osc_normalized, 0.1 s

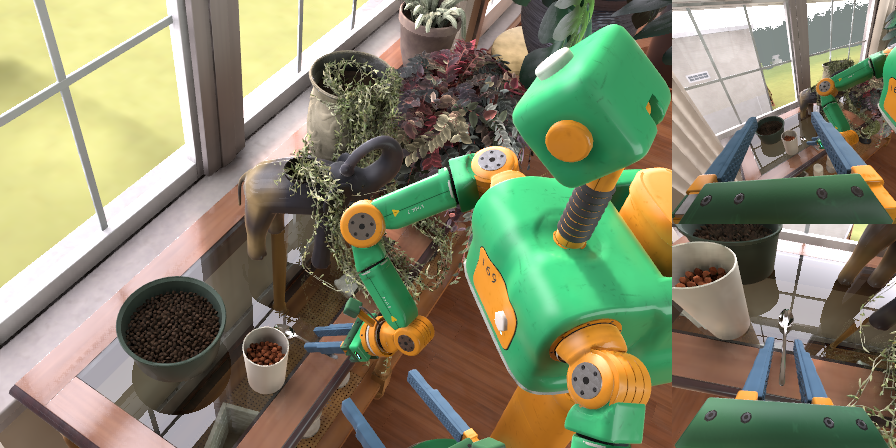R 344 -165 34, 60 -48 -64, -62 -78 1, 28. L 344 151 403, 29 -94 -16, -96 -28 -8, 80. Camera 524 484 1089, -20 -65 -73, -97 22 7

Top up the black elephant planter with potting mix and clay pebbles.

[-0.003, 0.003, -0.023, 0.000, 0.000, 0.000, 0.30, 0.000, 0.000, 0.000, 0.000, 0.000, 0.000, -1.00]
